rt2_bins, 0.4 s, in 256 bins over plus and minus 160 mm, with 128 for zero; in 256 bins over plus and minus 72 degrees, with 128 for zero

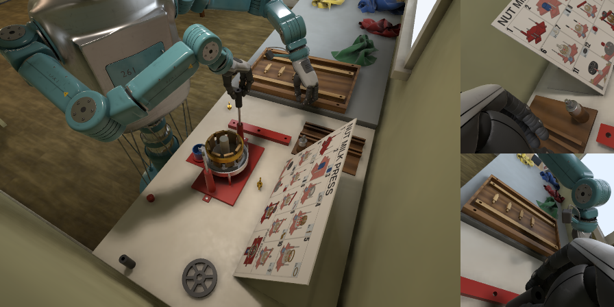R 418 159 1027, 0 1 -100, 5 100 1, 14, tips 16 32 124, 22 61 125, 5 60 125. L 518 362 934, 0 0 -100, -98 17 0, 12, tips 15 -34 125, 21 -60 125, 4 -61 126. Base. Camera 862 -243 1482, -49 39 -78, 68 73 -6

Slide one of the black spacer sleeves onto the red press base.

0 128 128 86 128 128 128 255 128 128 128 128 128 128 128 128 128 128 128 128 128 128 128 222 128 128 128 128 128 128 128 128 128 128 128 128
